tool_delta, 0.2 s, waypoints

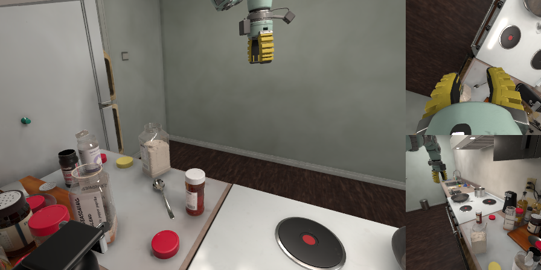R 170 35 666, 12 99 -6, 21 -8 -97, 47. Camera 450, 1 39 92, 100 -2 0

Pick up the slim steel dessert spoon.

R459532486496498530498
